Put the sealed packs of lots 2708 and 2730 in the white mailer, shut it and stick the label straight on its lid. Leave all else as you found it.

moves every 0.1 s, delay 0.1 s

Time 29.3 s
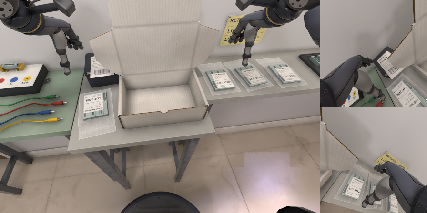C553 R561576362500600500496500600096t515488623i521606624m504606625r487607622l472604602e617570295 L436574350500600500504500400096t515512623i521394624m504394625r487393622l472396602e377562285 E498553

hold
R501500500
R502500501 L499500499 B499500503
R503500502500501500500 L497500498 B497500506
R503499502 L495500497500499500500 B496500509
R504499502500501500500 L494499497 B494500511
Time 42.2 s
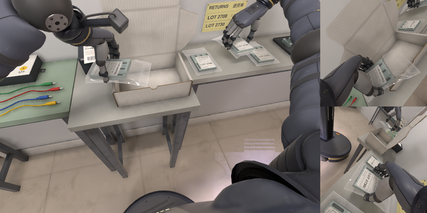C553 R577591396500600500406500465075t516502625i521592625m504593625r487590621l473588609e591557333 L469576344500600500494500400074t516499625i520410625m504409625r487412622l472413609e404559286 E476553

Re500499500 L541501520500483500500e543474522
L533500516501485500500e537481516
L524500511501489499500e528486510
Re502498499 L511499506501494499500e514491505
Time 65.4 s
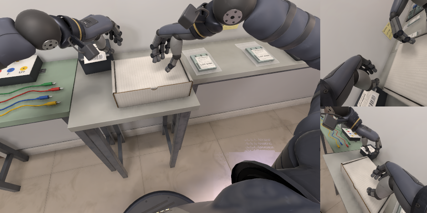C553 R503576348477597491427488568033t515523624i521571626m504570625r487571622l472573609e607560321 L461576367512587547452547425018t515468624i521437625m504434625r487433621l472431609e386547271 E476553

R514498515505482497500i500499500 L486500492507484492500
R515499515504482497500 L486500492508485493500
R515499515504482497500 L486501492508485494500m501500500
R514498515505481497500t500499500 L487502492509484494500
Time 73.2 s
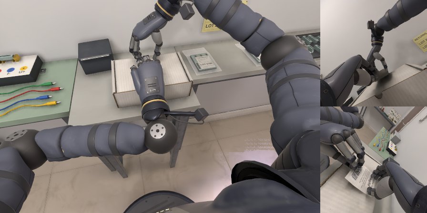C553 R489586363500600500402500478031t515524624i521570626m504570625r487571622l472573609e578565338 L493581344484550585512587452000t515457624i520446626m504446625r488450621l472448610e424591286 E476553

R500507498 Lt500492497i500507497m500503499
hold
Ri501501500m500501500
Ri501502500
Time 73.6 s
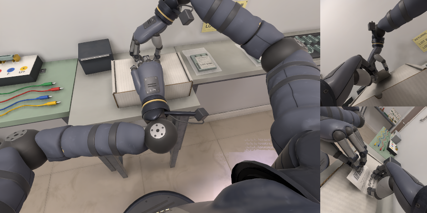C553 R489587363500600500402500479031t515523624i521569625m504570625r487571622l472573609e578566338 L493581345484550585512587452000t515458624i521446625m504446625r488450621l472448610e424591286 E476553

Lt500494498i500505498m500502499
Lt500498499i500502499m500501499
Lt500501500i500499500m500499500r500499500l500499500
Rm499501500 Lt500502500i500498500m500498500r500497500l500497500
Lt500503500i500496500m500496500r500496500l500496500
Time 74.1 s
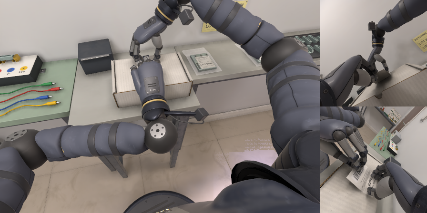C553 R489587363500600500402500479031t514524624i521570625m504570625r487571622l472573609e578566338 L493581345484550585512587452000t515459624i521446625m504445625r488450621l472448609e424591286 E476553

Rt501499500 Lt500504500i500495500m500495500r500495500l500495500
Lt500514500i500488500m500488500r500487500l500486500
Rt502499501 Lt500518499i500489500r500489500l500489500
Ri500502500 Lt501517499r500490500
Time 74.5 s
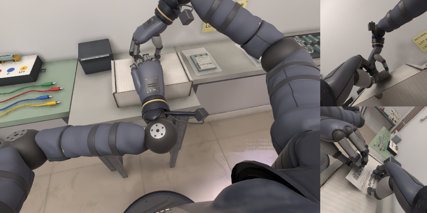C553 R489587363500600500402500479032t514523624i521570625m503571625r487571622l472573609e578566338 L493581345484550585512587452015t515467625i521437625m504437625r488441621l472438610e424591286 E476553

Ri500502501 Lt501512498r500493500l500493500
Rm501500500
Ri500499500 Lt500502499
Lt500499500
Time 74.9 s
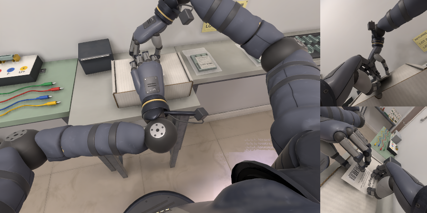C553 R489587363500600500402500479033t515523625i521571626m504571625r487571622l472573609e578566338 L493581345484550585512587452035t516482623i521432625m504432625r488432621l472429610e424591286 E476553

Rm500499500 Lt500498501
Lt500497501
Lt500496501
Lt500495501
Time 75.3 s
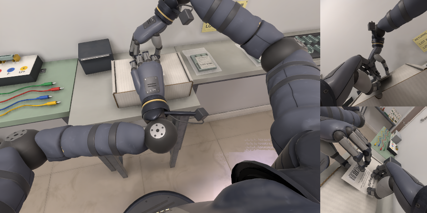C553 R489587363500600500402500479032t515523625i521570625m504570625r487571622l472573609e578566338 L493581345484550585512587452033t515480624i521432625m504432625r488431621l472429610e424591286 E476553

L500501500
Lt500496500
Rt501499500 Lt500497500
hold
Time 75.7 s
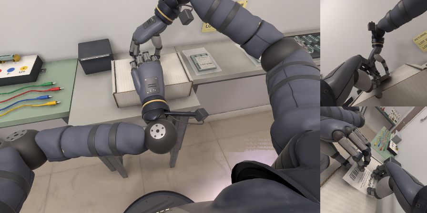C553 R489587363500600500402500479032t515523625i521570625m504570625r487571622l472573609e578566338 L493581344484550585512587452028t515475624i521432625m504432625r488431621l472429610e424591286 E476553

hold
hold
Rt502500500
L500500502
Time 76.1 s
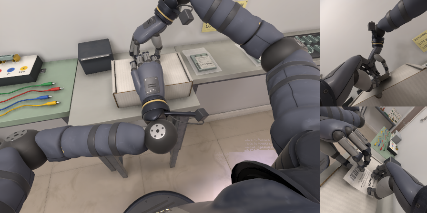C553 R489587363500600500402500479032t515523625i521570625m504570625r487571622l472573609e578566338 L493581344484550585512587452026t515473624i521432625m504432625r488431621l472429610e424591286 E476553

Ri499500500 L500501502t500501500
hold
hold
L500500500t500501500
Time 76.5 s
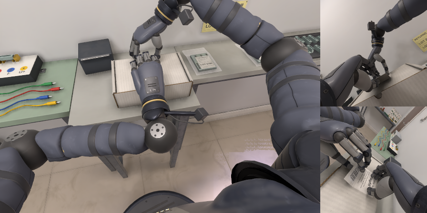C553 R489587363500600500402500479032t515523624i521570625m504570625r487571622l472573609e578566338 L493581345484550585512587452027t515474624i521432625m504432625r488431621l472429610e424591286 E476553

L500500499
L501500496
L501500493
L502500490
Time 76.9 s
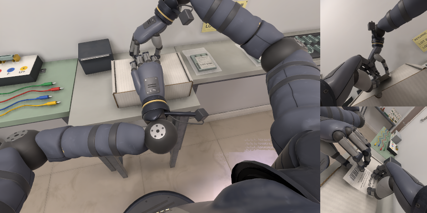C553 R489587363500600500402500479032t515523624i521570625m504570625r487571622l472573609e578566338 L494582344484550585512587452028t515475625i521432625m504432625r488431621l472429610e424592286 E476553

R501503499i501500500 L501499487500501500500e501509496
R502503493t499500500e506499498 L496497483498505500500e489512490
R503503488 L486496483497509501500e472506486
R503503484t498499500m500501501 L470494485496513501500e450495479
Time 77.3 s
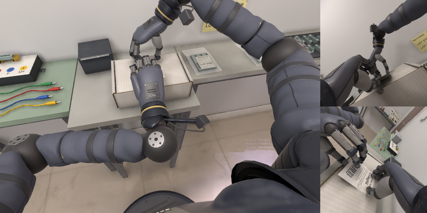C553 R490587361500600500402500479031t517524624i521570625m504570625r487571622l472573609e580565338 L493581338488551585509586449028t515475625i521432625m504432625r488431621l472429610e419595282 E476553

R504503481t498499500 L457492488495515501500t500504499i500496500m500496500r500496500l500496500e433485470
R504503479 L450491492494514501500t500511500i500489500m500489500r500489500l500489500e426477461
R505503479t500499500m500502501 L447491495494514501500e427469450
R505503479 L447490499493514501500e431462442
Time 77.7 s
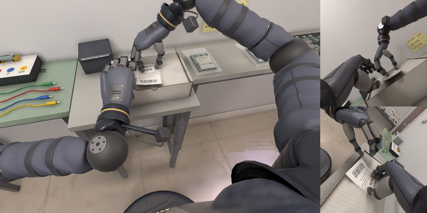C553 R491587353500600500402500479031t515523624i521569625m504570625r487571622l472573609e585565336 L475578334504557582496582443041t515481624i521425625m504425625r488425621l472422610e389586266 E476553

R505503480 L446489502492513501500e440456437
R504503482t501500500 L446488503492513501500e453453435
R504503485 L449489503492513501500
R503503490t501501500 L460491502493510501500
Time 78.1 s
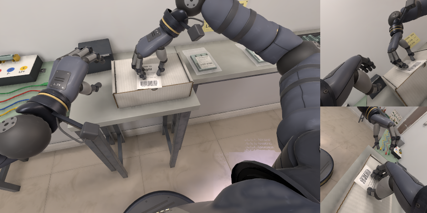C553 R493588346500600500402500479032t515523624i521570625m504570625r487571622l472573609e588566334 L453574334518567572483575436050t515486624i521421625m504421625r488420621l472418610e369567239 E476553

L472493502495507501500
L486496502498504500500
hold
Ri500500501m500501500
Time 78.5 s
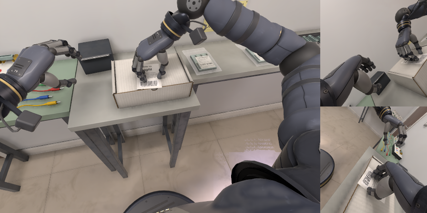C553 R493588344499600500402499479032t515523624i521570625m504571626r487571622l472573609e589566334 L443571334524570567476571434050t515486624i521421625m504421625r488420621l472418610e366561231 E476553

hold
hold
Ri500501500m500499500
R501497500t500491500i500510500m500507500r500509500l501508500
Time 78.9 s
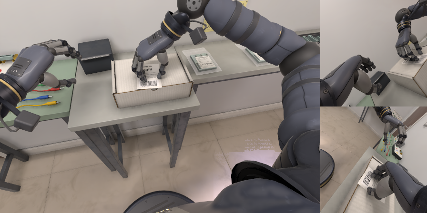C553 R493588344499600500402499479032t515523624i521570626m504571626r487571622l472573609e589566334 L443572334524570567476571434050t515486624i521421625m504421625r488420621l472418610e366561231 E476553

R501486500t500486500i500519499m500513499r500513500l501514500
R508475502500502500500r500513500
R522469506500507502500i500507500m500507500
R537473509500511503500i500499500l500502500
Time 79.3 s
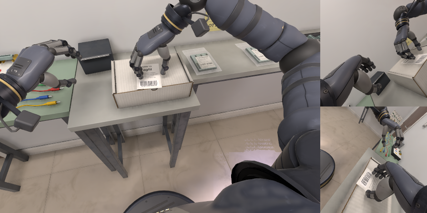C553 R496581345499600500402499481059t515511624i521587625m504583625r487583622l473586609e592562333 L443572334524571567476571434050t515486624i521421625m504421625r488420621l472418610e367561231 E476553

R548482512501514504500
R553489513500516504500
R553491513500516504500
R552491513500515504500
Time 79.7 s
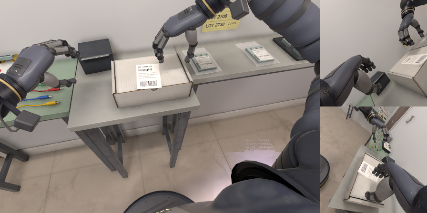C553 R516573350493600501400493503060t515509624i521585625m504584625r487585622l473587609e610559318 L443572334524571567476571434050t515486624i521421625m504421625r488420621l472418610e366561231 E476553

R551491513500515505500
R545492512500514504500
R534494509500511502500
R520497505500506501500
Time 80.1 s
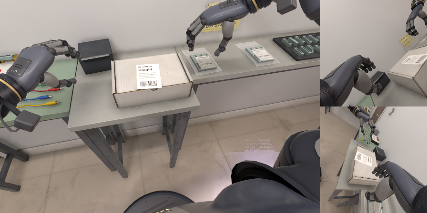C553 R536569356487599503404487524060t515509624i521585625m504584625r487585622l473587609e622553302 L443572334524570567476571434050t515486624i521421625m504421625r488420621l472418610e366561231 E476553

R508499503
R502500501
hold
hold
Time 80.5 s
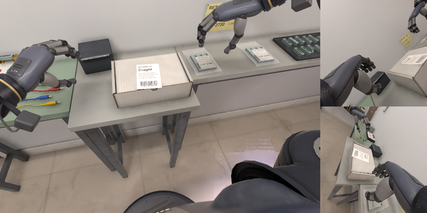C553 R540569356487599504405486527060t515509624i521585625m504584625r487585622l473587609e623553300 L443572334524571567476571434050t515486624i521421625m504421625r488420621l472418610e366561231 E476553

L509501501501498500500t500491500i500508500m500508500r500508500l500507500
R498500500t500505500i500495500m500496500r500496500l500496500 L521503502502495500500t500487500i500512500m500511500r500512500l500510500
R490504499500495499500t500513500i500488500m500488500r500488500l500489500 L535504504504492499500t500487500i500512500m500511500r500512500l501510500
R481507497500489497500i500488500m500488500r500488500l500489500 L544504506506489499500t500496499i500501500m500501500r500505500l501506499e525529556
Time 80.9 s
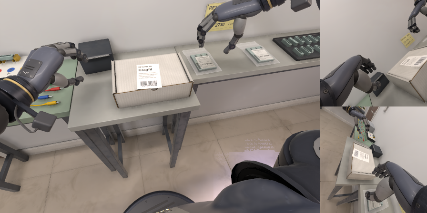C553 R538569356487599504404487524051t515514624i521580625m504580626r487581622l473582610e622553302 L451573335520568570481573434029t515475625i521431625m504431625r488431621l472427610e369567241 E476553

R473510496500484495500t500511500i500488500m500488500r500488500l500490500e481510530 L549504506507487499500t501493498i500503499m500502499r500503500l500505500e537531565
R470511495500482495500t500509500i500488500m500489500r500488500l500490500 L551504505507487499500t500501500i500501500m501500500l500503500e547530566
R468511494500482495500t500509500i500496500m500494500r500495500l500491500 L551506502506488499500t500496500i500504500m500502500
R469512494499482495500t500502500i500495500m500495500r500495500l500496500 L550508499506489499500t500494499i500505499m500502500
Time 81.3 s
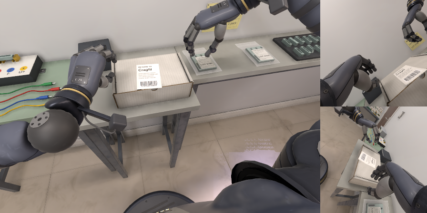C553 R526574354494600501400494499024t515527624i521566625m504566626r487566622l473569610e612558315 L472574337507561579494579440025t515472624i521433625m504432625r488434621l472432609e388580268 E476553

R472513495500484495500t500503500l500497500 L549511494506489500500t500500501i500501500m500502500e563527542
R477514496500487496500t500502499m500498499 L548513490506490500500t500499500i500501500m500501500e563521534
R485514497500492498500t501512497i500494499m500496499 L546514487506491500500t500497499i500502500m500501500
R492515498500496499500t500502500i500498500m500499500 L542514488506492500500t500502500i500499500e556525513
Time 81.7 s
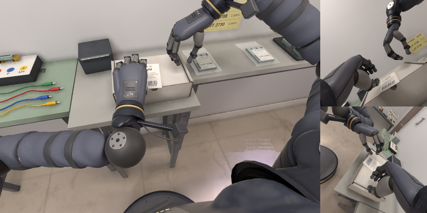C553 R516580352500600500402500480017t516531623i521563625m504563625r487564622l473566610e603562324 L492579334496553584503585447019t515469624i521436625m504433625r488434621l473432609e415590283 E476553

R496515499t500508498i500495498m500497499 L530517493504495501500e541529499
R498515499t499495502i500502501m500502501 L518519499502497501500m500500501e523528490
R498514499m500502500 L507519503e510525486
R498513499 L503516504e504522485
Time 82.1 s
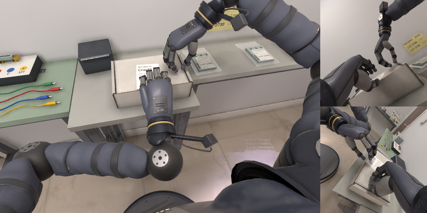C553 R515587352500600500402500479015t515532624i521562625m504563625r487564622l473566610e603564324 L501587333490550586505587450023t515472624i521435625m504434625r488434621l473432609e428602280 E476553

R499508500 L500510503e500514490
hold
Ri500501500
L500500501
Ri501502500 L500500501
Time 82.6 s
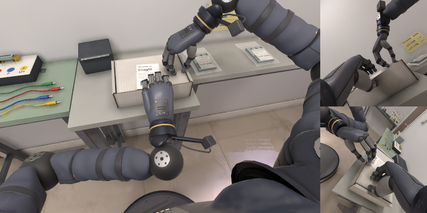C553 R515588352500600500402500479017t515531624i521562625m504564625r487564622l473566610e603564324 L501589334490550586505587450023t515472624i521434625m504434626r488434621l473432609e428605278 E476553

L499500503
L498499506
Rt500499500i500501500 L498497505
L499495503
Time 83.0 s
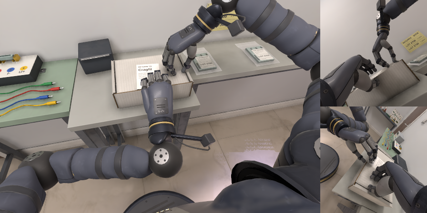C553 R515588352500600500402500479018t515531624i521564625m504564625r487564622l473566610e603564324 L501588335490550586505587450024t515473624i521434625m504434626r488434621l473432609e427605278 E476553

L500494501
L500493501
L500493501t500497500
L499493502t500496500
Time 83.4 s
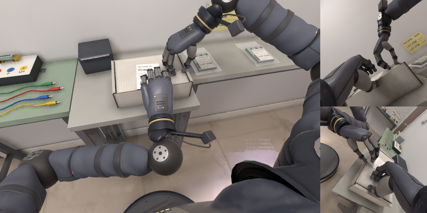C553 R515588352500600500402500479018t515530624i521564625m504564625r487564622l473566610e603564324 L501586336491550586505587450026t515475625i521434625m504434626r488434621l473432609e428604279 E476553

L498493503
L497494504t500494499
L496495506
Rt501499500 L495496507t500492499
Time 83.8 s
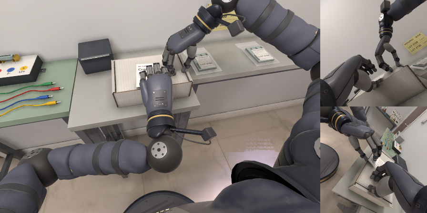C553 R515588352500600500402500479018t514531624i521564625m504564625r487564622l473566610e603564324 L500583337491550586505586450027t515476625i521434625m504434626r488434621l473432609e427603280 E476553

Lt500491498e496495502
Ri499500500 Lt500499500
Rt502499500 Lt500502500
Rt502499501 Lt500504501
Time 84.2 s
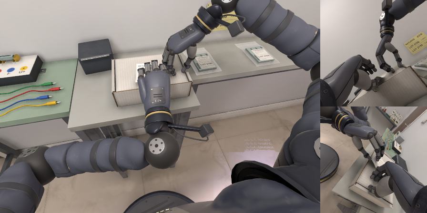C553 R515588352500600500402500479018t514530624i521564625m504564625r487564622l473566610e603564324 L499583338490550586505587450020t515470624i521434625m504434626r488434621l473432609e426602280 E476553

Rt502500500 L499500500
Rt501505499i500498499m500499500 L494501502500501499500
Rt501509498i500495499m500498500 L490501503500502499500
Rt501510498 L487501503500502500500
